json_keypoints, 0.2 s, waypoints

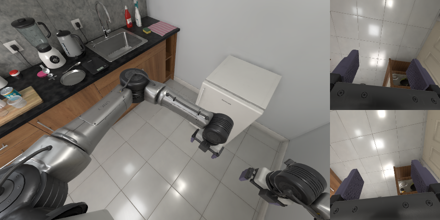R 460 -185 1146, 0 0 -100, 0 -100 0, 94. L 459 41 1146, 0 0 -100, 0 -100 0, 94. Base. Head 42 56. Camera 213 48 1686, 42 37 -83, 67 -74 0
{"right": {"points": [459.3, -185.0, 1266.0, 459.4, -127.8, 1146.1, 459.7, -241.8, 1145.9]}, "left": {"points": [459.4, 40.5, 1265.9, 459.1, -16.0, 1145.7, 459.0, 98.0, 1146.2]}, "base": [0.0, 0.0, 0.000], "head": [0.733, 0.976]}

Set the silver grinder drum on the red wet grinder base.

{"right": {"points": [459.5, -184.8, 1265.9, 459.4, -127.8, 1145.9, 459.3, -241.8, 1145.8]}, "left": {"points": [459.0, 42.6, 1265.0, 458.8, -15.3, 1145.4, 458.8, 98.7, 1144.6]}, "base": [0.0, 0.0, -0.128]}
